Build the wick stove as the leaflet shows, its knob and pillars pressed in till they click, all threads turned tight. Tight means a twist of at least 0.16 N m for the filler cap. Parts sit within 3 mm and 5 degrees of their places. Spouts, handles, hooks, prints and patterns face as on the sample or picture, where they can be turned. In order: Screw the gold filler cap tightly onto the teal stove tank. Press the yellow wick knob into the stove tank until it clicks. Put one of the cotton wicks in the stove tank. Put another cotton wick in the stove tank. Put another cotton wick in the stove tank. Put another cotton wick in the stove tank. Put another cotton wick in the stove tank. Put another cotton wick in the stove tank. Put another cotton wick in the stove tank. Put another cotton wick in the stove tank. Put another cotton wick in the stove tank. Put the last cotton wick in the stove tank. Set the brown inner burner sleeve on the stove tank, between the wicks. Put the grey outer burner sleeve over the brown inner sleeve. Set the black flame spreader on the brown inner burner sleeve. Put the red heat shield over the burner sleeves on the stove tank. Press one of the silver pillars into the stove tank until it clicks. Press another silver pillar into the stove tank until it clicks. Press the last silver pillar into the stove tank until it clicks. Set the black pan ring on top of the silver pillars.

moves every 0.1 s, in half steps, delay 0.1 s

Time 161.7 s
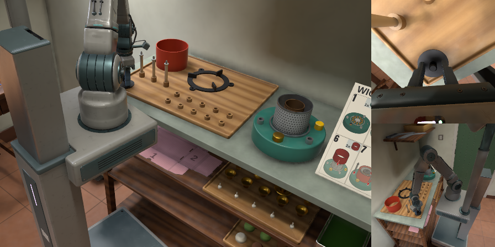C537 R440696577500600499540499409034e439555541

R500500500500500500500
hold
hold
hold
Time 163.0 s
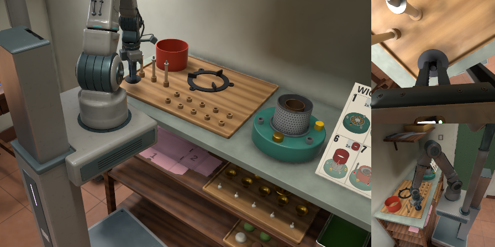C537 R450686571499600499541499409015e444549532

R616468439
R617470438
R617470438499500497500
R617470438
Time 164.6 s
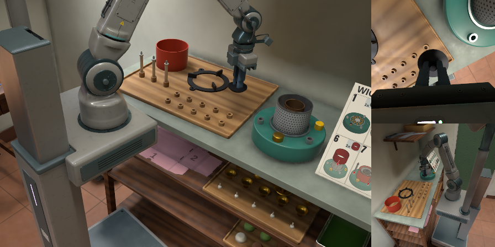C537 R547661521499600500541501409015e479547501

R616468439
R616470439
R614474438
R605484442
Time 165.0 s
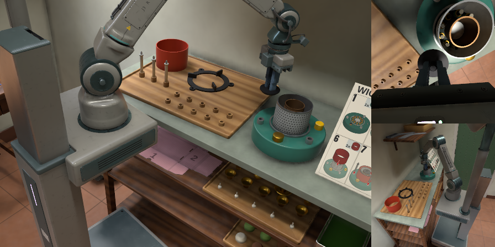C537 R572655508499600500540500408015e492554498

R590496452
R561510469500500500500
R531518484
R510514495
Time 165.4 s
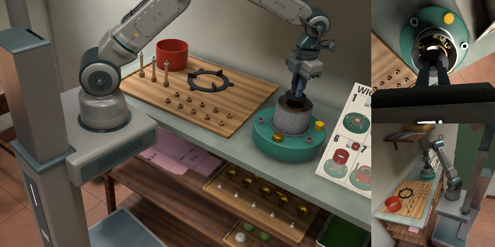C537 R588655499498600500540501408015e505564494

hold
R499500502
hold
hold
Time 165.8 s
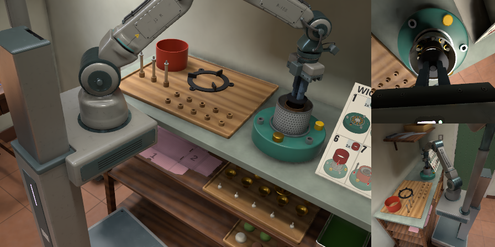C537 R589657499498600500540501408015e506565494

hold
R500500500
R500504500
R498508499
R498512499
R498512499
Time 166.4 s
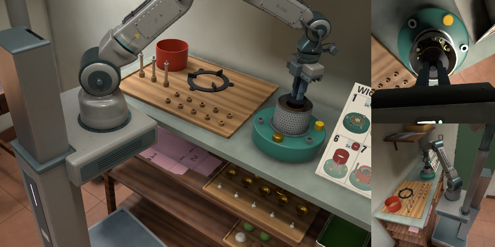C537 R588658499499600500540501408015e506566494

R498512499
R500510500
R500510500
R500512500
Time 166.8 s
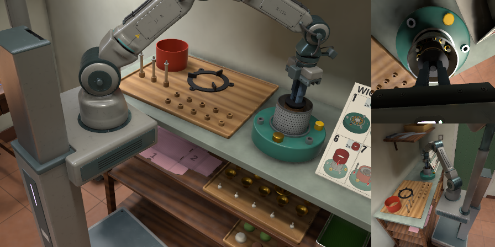C537 R588660498498600500540501408015e507566494

R500512500
R500508500
hold
hold
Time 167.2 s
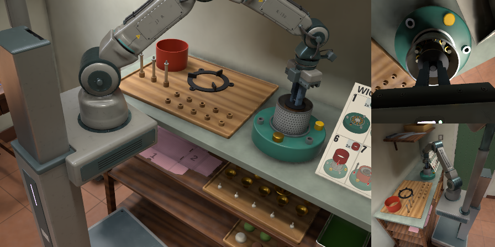C537 R588662498499600500540501408015e508567494

R500502500500500500513
hold
R500500500
hold
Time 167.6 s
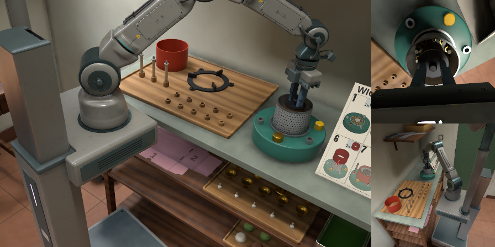C537 R588663498499600500540501408028e508567494

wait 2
R500494500
R500474500
R496458502
R486460515
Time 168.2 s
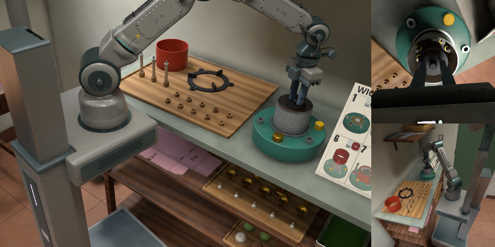C537 R588659498499600500540501408028e507566494

R471476532
R451492557
R434500579
R423506593
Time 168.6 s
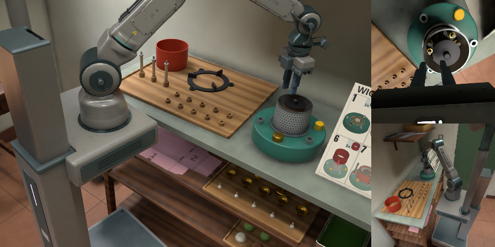C537 R581655507499600500540501408028e501561497

R418510597500500500494
R417512599
R417512599
R417512599
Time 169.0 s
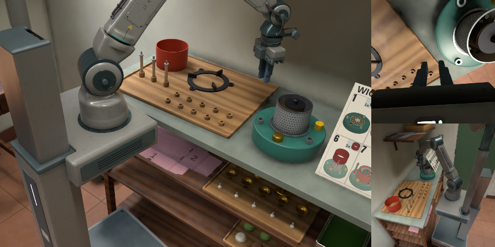C537 R564657527499600500540500408022e491555504

R418512600503500499500
R417512599
R417510599
R417510599
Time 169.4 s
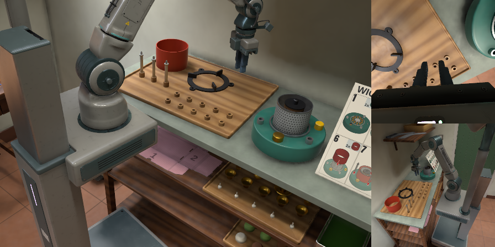C537 R546659548500600500540501408022e482551511

R417510599
R418512597
R418512597
R418512600
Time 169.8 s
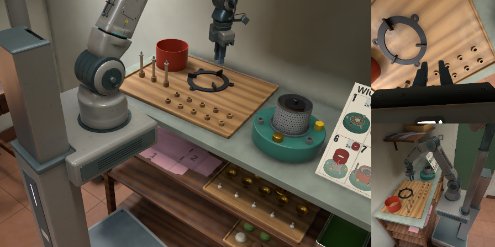C537 R529662568499600500540500408022e475551519

R417510599
R417510599
R417510599
R417512599501498498500
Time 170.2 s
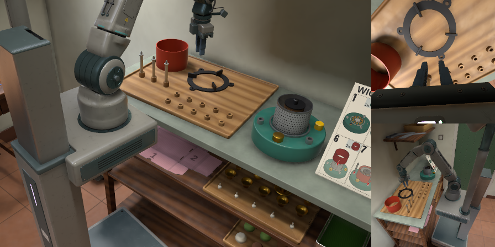C537 R511664589499600500540500408022e469553529

R420514597
R428516585
R440516571
R459516548
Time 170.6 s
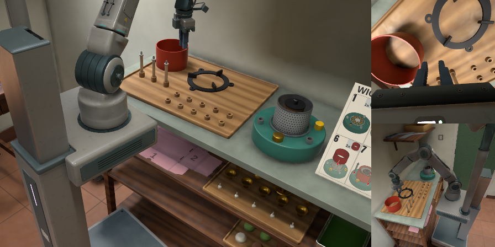C537 R495667608501600500541499409022e463558539

R479516527
R492510509
hold
hold
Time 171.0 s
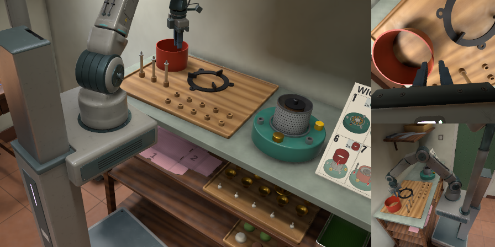C537 R491670613501600500541499409022e462562544

hold
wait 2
R502508501
R503518502501502503500
R506532501
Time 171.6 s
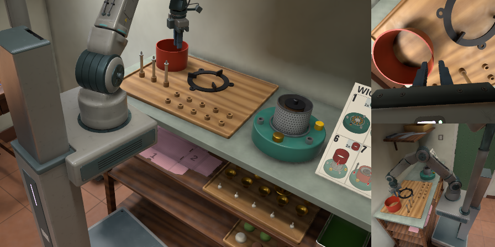C537 R491670613500600500541500409022e462562544

R504540500499500502500
R502536501499500502500
R500524500
R501512498
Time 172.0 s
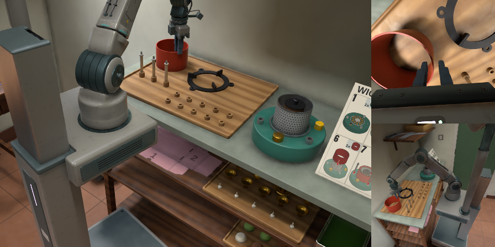C537 R491677613499600500540500408022e464565547

hold
hold
R500500500500500500478
hold
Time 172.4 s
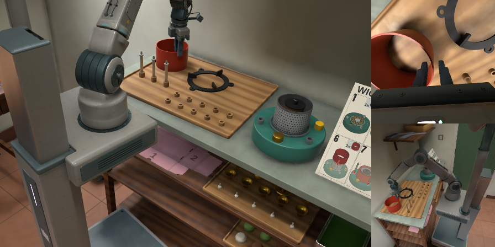C537 R492679613499600500540500408022e464566548

hold
hold
R500498500
hold
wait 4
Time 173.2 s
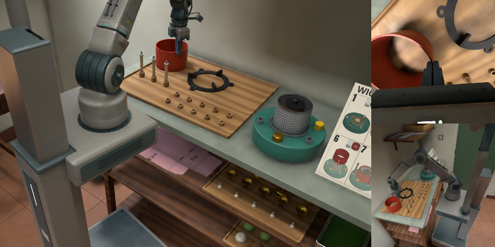C537 R492679613499600499540500408001e464566548

R500498500
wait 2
R500480500
R502462497
R512448484
R526446464
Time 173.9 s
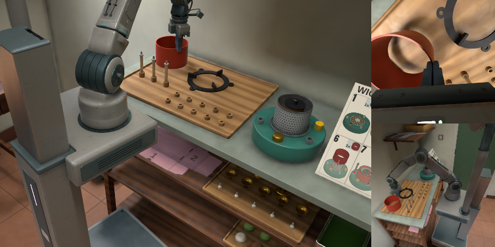C537 R492674613499600499540500408001e464564547

R548450440
R561456422
R569466413
R570470411
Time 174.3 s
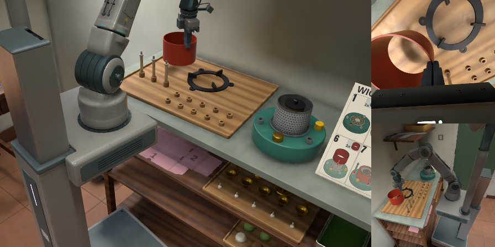C537 R502664600499600500540500408001e465557537

R571474410
R571474410
R571474410
R570474411
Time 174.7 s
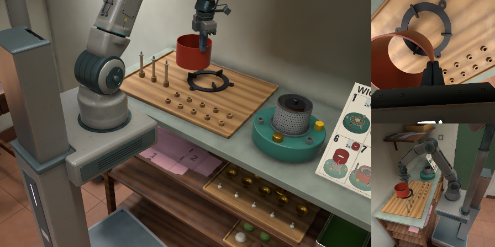C537 R517659582498600500540501408001e469552526

R568474410
R571474410
R571474410
R571474410
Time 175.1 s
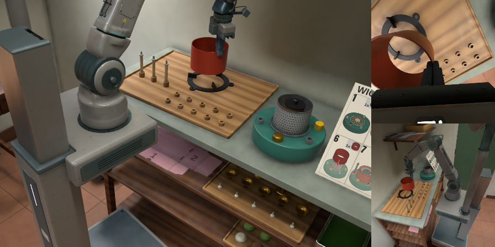C537 R532654563498600500540501408001e473549516

R570474411
R570472411
R570474411
R571474410
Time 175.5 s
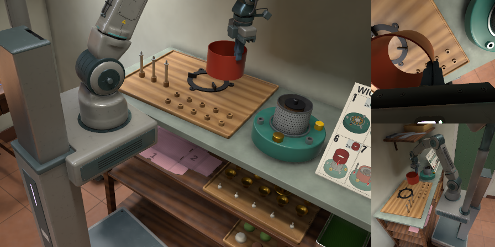C537 R547648544498600500540501408001e477548509

R570474411
R570474411
R570474411
R570472411
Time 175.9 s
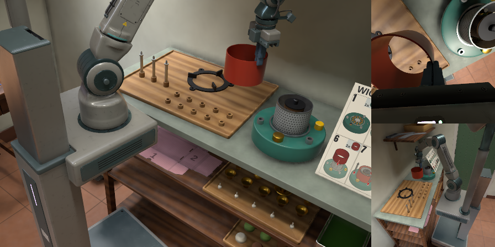C537 R562643526498600501540501408001e483549503

R570472411
R570474411
R568474410
R570474411
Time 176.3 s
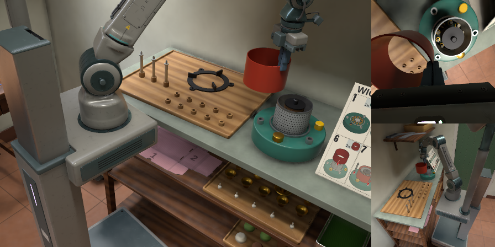C537 R577638507498600501540502408001e491553498

R571478410
R569484413
R560500424
R546518444
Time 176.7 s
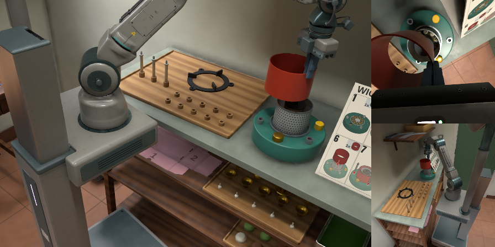C537 R591634489498600501540502408001e503561491

R526548469
R511572490
R502590501
R499592502
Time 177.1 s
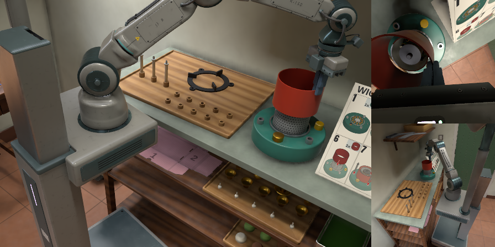C537 R596646483498600501540502408001e510568487

R499574502
R500546500
R499520502
hold
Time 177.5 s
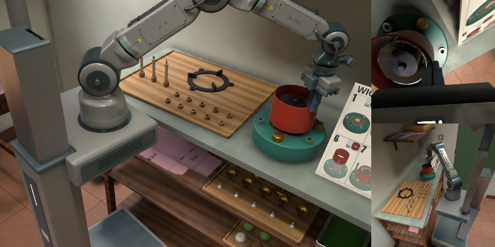C537 R596660483498600501540501408001e512572488

hold
hold
R498500499
R498504499502500501500
R498508499
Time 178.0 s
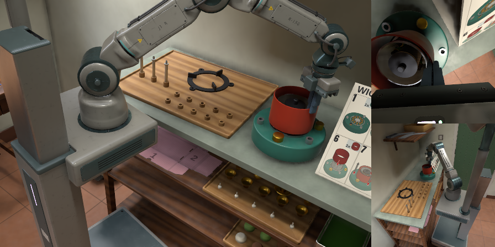C537 R596660483499600501540502408001e513572488

R498510499
R498510499
R500510500503500499500
R500510500
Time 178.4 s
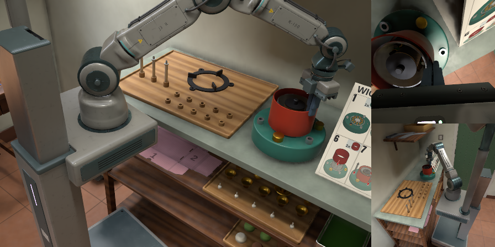C537 R596662483498600501540502408001e513573488

R498510499
R497506501
hold
hold
